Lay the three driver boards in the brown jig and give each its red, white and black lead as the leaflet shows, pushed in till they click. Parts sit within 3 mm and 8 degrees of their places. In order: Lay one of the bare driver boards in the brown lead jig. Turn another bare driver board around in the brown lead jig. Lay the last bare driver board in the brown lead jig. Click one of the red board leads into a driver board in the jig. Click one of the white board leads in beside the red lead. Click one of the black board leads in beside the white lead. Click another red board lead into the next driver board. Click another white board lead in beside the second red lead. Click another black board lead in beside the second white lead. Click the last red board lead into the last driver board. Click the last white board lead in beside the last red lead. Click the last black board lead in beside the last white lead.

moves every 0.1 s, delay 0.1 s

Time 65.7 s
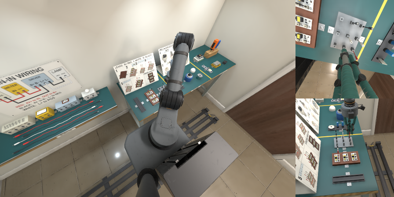C558 R552699402500600500496500600016e545572378

R500500500
hold
R500500500
hold
R499500500500500500484
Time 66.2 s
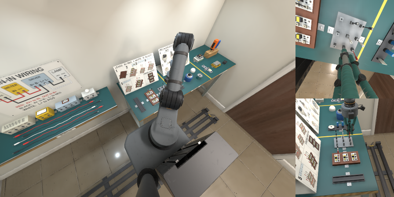C558 R552699402500600500496500600016e544573378

hold
R500500500
hold
hold
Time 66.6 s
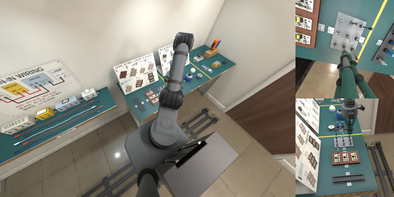C558 R551699402500600500496500600005e544573378

hold
hold
hold
R500499500
